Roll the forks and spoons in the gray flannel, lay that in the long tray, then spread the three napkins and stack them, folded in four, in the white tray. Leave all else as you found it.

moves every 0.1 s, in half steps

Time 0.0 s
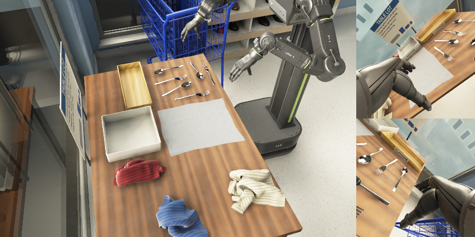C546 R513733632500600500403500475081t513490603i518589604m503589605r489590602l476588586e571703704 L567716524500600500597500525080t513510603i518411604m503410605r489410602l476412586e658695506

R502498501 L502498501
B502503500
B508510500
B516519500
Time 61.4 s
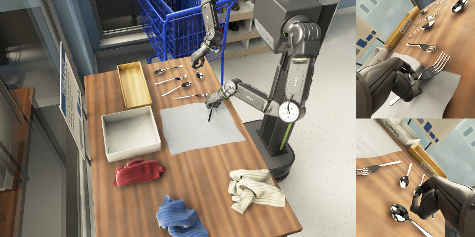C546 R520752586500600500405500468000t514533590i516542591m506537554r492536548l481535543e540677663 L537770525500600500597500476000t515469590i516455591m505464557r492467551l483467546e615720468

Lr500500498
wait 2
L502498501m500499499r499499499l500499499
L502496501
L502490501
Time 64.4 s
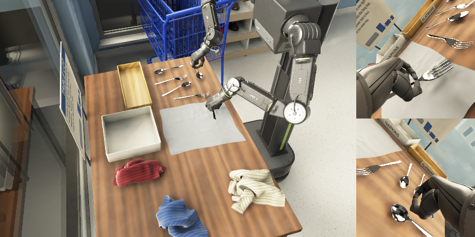C546 R520752586500600500405500468000t514533590i516542591m506537554r492536548l481535543e540677663 L537761511500600501600500506000t515469591i516455591m505463554r492465548l482465544e619717464

L499502451498464499500
L501504458498468499500
L502508467499474502500t502496498r500499500
L501512477499484502500
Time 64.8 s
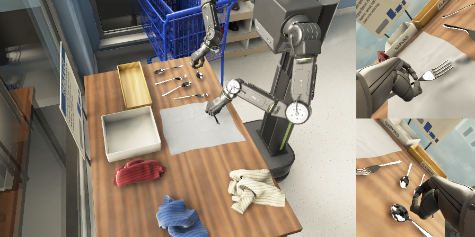C546 R520752586500600500405500468000t514533590i516542591m506537554r492536548l481535543e540677663 L536762504500600500597500525000t515469591i516455591m505463554r492465548l482465544e621718464

L502516488500490500500
L502518494
L501520498
L502522501
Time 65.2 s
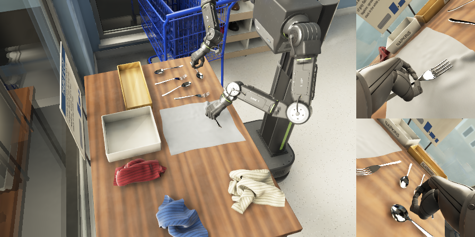C546 R520752586500600500405500468000t514533590i516542591m506537554r492536548l481535543e540677663 L536765502500600500596500529000t516469591i516455591m505463554r492464548l482465544e621719465

L502522501
L502520501
L502516501
L502512501
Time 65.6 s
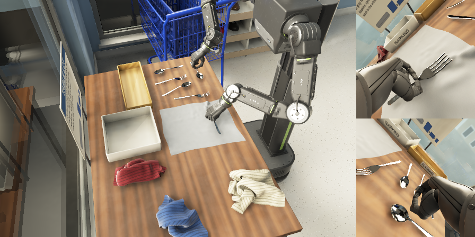C546 R520752586500600500405500468000t514533590i516542591m506537554r492536548l481535543e540677663 L536769502500600500596500529000t516469591i516455591m505463554r492464548l482465544e622719466

L503510499
hold
hold
hold
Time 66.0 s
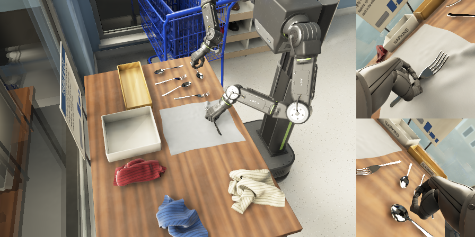C546 R520752586500600500405500468000t514533590i516542591m506537554r492536548l481535543e540677663 L536770502500600500596500529000t516468590i516454591m505463554r492464548l482465544e622720467

hold
Lt500498499i500502499
Lt500500501i500501500
L502500501t500501500i500499500
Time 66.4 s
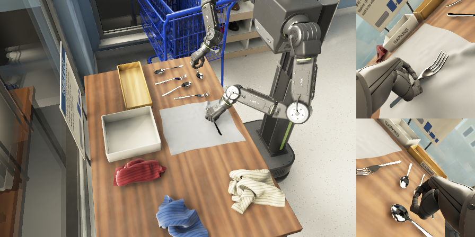C546 R520752586500600500405500468000t514533590i516542591m506537554r492536548l481535543e540677663 L536770502500600500596500529000t516468590i516454592m505463554r492464548l482465544e622720467

Lt500502500i500498500
Lt500503500i500497500
Lt500504500i500497500
Lt499505500i499494500m500501503r500500501l500500501
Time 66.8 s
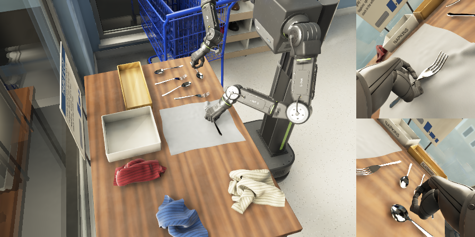C546 R520752586500600500405500468000t514533590i516542591m506537554r492536548l481535543e540677663 L536770502500600500596500529002t516471590i516451592m505463554r492464548l482465544e622720467

Lm500500505
Lt499502500m500501506r500502504l501502503
Lm500500505r500501503l500501503
Lt499500500
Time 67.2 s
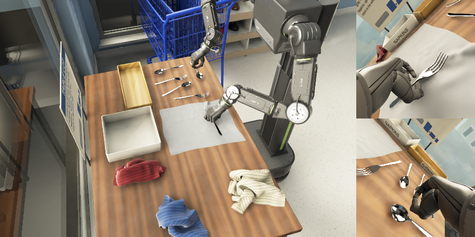C546 R520752586500600500405500468000t514533590i516542591m506537554r492536548l481535543e540677663 L536770502500600500596500529007t515475590i515446592m505464560r492466551l482467546e622720467

Lr500500502l500500501
Lm500500501l500500501
Lr500500502l500500501
Li499500500r500500502l500500501
Ll500500501
hold
Lr500501501l501500501
L502498501l501501501
L502496501
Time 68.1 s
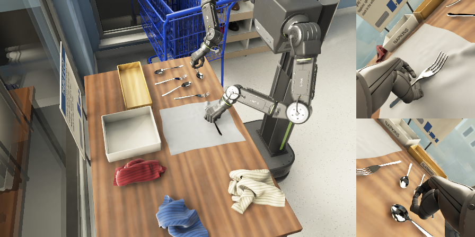C546 R520752586500600500405500468000t514533590i516542591m506537554r492536548l481535543e540677663 L536770502500600500596500529007t515475590i515446592m505463562r492466556l482467550e622720467

L502490501
L502482501
L502476501e493492489
L501470503499504502500
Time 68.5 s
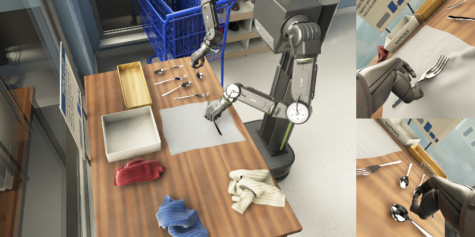C546 R520752586500600500405500468000t514533590i516542591m506537554r492536548l481535543e540677663 L536767502500600500596500529007t515475590i515446592m505463562r492467556l482467550e622719466

L498468506499508502500
L494470513500516500500
L491476520500524500500
L488484530500534500500
